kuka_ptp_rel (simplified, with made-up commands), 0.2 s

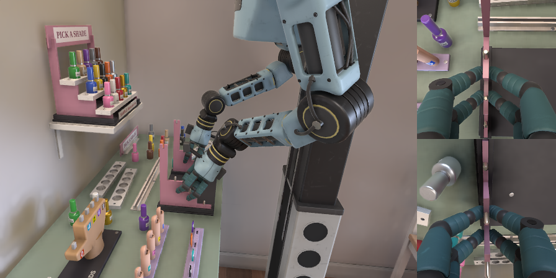R joints -42 14 -12 110 -2 -50 -71, 234 -214 62, 29 2 -96, -1 100 2, 0, tips 19 -8 129, 19 8 130, -19 8 131, -19 -8 131. L joints -30 -1 -48 85 -62 -52 165, 222 -9 66, 57 2 -82, 2 -100 -1, 0, tips 19 7 130, 19 -8 130, -19 -8 130, -19 7 130. Torso joints 929. Base. Camera 127 686 511, 5 -93 -37, -100 -8 6

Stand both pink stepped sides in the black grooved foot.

R: PTP_REL {A1 0.45, A2 -0.05, A3 -0.06, A4 -0.64, A5 0.09, A6 0.19, A7 -0.03}
R: GRIP(0.4)
R: SET_thumb({thumb_x 0.0, thumb_y -14.3, thumb_z 8.7})
R: SET_index({index_x 0.0, index_y 23.9, index_z 19.1})
R: SET_middle({middle_x 0.0, middle_y 24.5, middle_z 19.5})
R: SET_ring({ring_x 0.0, ring_y -23.9, ring_z 19.3})
L: PTP_REL {A1 0.12, A2 -0.08, A3 0.05, A4 -0.29, A5 -0.03, A6 0.11, A7 0.12}
L: SET_thumb({thumb_x -0.1, thumb_y 15.9, thumb_z 10.0})
L: SET_index({index_x 0.0, index_y -23.2, index_z 18.1})
L: SET_middle({middle_x 0.0, middle_y -23.1, middle_z 18.2})
L: SET_ring({ring_x 0.0, ring_y 22.1, ring_z 17.4})
